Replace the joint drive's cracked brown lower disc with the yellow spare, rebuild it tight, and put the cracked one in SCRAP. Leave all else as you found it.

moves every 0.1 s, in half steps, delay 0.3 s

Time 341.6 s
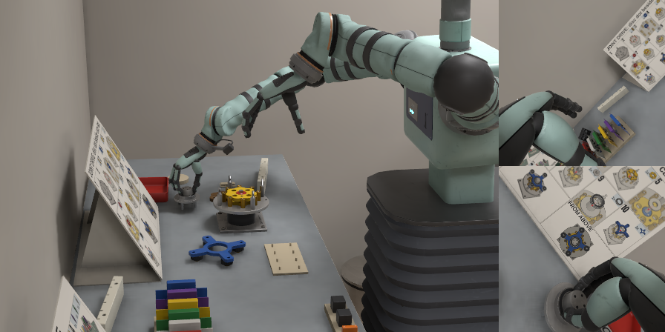C520 R462696762500600500404500472023t513522604i517557605m503558605e546623799 L515612617500600500599500512081t513510603i518411604m503410605e587576563

R502490500
hold
hold
R508484498500496500500
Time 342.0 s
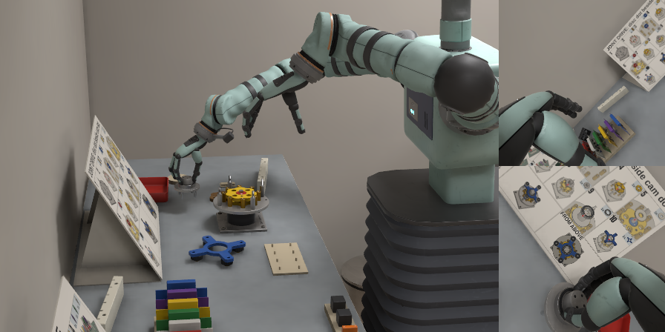C520 R462691762500600500404500471023t513522604i518557605m503558605e546621799 L515612617500600500599500512081t513510603i518411604m503410605e587576563

R512470494500488500500
R520454488500480500500
R526440485500476500500
R530430483500472500500e510458518
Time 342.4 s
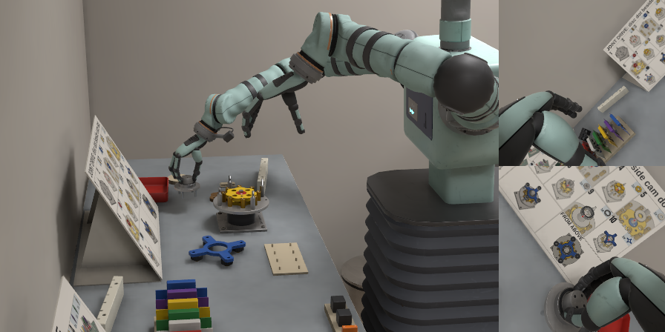C520 R462689762500600500405500469023t513522604i518557605m503558605e547619801 L515612617500600500599500512081t513510603i518411604m503410605e587576563

R532428481500468500500
R532438479500466500500
R532454479500466498500
R532470481498466498500
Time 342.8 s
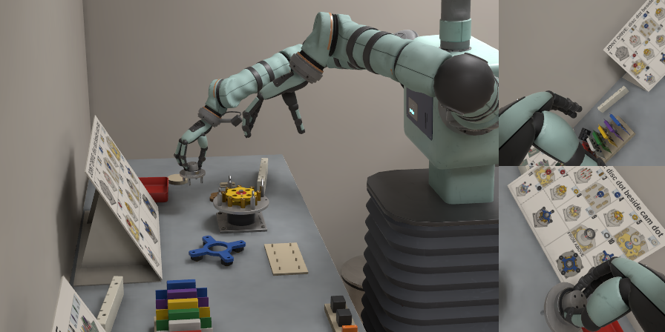C520 R468676758499600501413500451023t513522604i518557605m503558605e550611805 L515612617500600500599500512081t513510603i518411604m503410605e587576563

R532480481498466500500
R534490481500464500500
R534494479500464498500
R534496479500466498500
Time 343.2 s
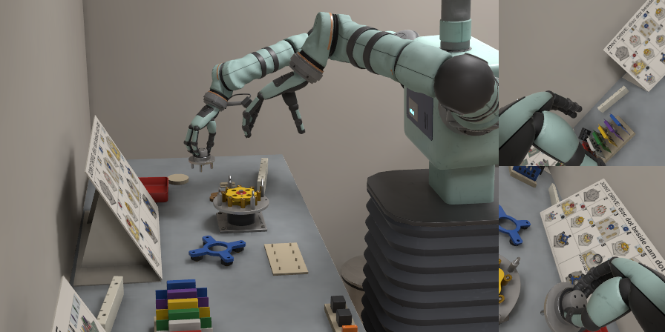C520 R474668754499600500428500431023t513522604i518557605m503558605e552609807 L515612617500600500599500512081t513510603i518411604m503410605e587576563

R534496481500466500500
R534496481500466500500
R532496481500466500500
R532498481500466498500t500512497m501494498
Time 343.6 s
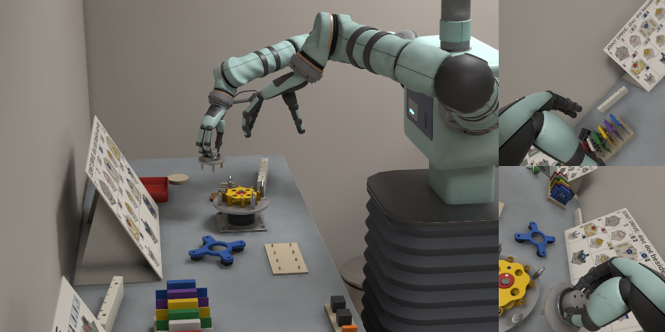C520 R481668750500600501449500414023t513522604i518557605m503558605e553610807 L515612617500600500599500512081t513510603i518411604m503410605e587576563

R534496481500466498500
R534496481500466500500
R534496481500466500500
R532496481500468500500
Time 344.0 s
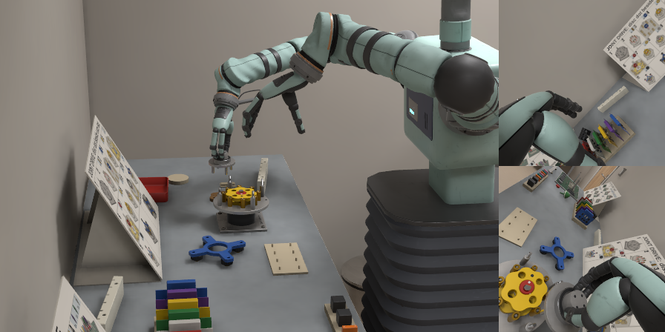C520 R488668746500600500473500404023t513522604i518557605m503558605e552612807 L515612617500600500599500512081t513510603i518411604m503410605e587576563

R532496481500468500500
R530504483500470498500
R524514485500476498500
R514526492500486500500
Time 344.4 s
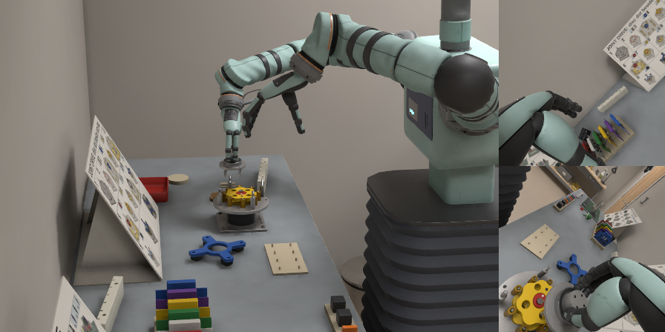C520 R494668742499600500498500400023t513522604i518557605m504558605e551614806 L515612617500600500599500512081t513510603i518411604m503410605e587576563

R506534498e494514492
R502534502
R502524500
R502510500
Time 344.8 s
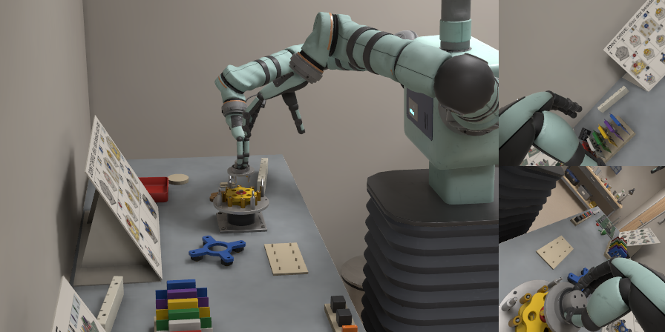C520 R498673739500600500513500401023t513522604i518557605m504558605e550617804 L515612617500600500599500512081t513510603i518411604m503410605e587576563

R502500500
hold
hold
R502498500500506500500
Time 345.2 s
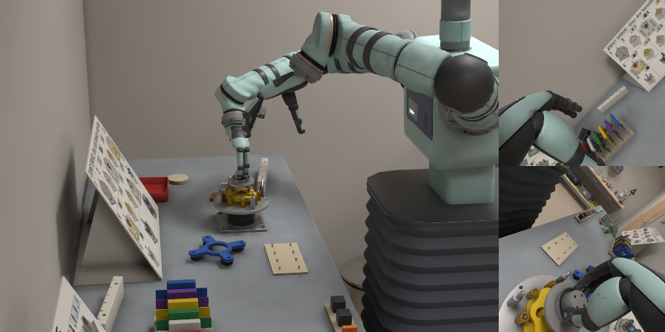C520 R498678739500600500513500401023t513522604i518557605m504558605e550619804 L515612617500600500599500512081t513510603i518411604m503410605e587576563

R502502500500510500500
R502508500500508500500
R502514500
R502518500
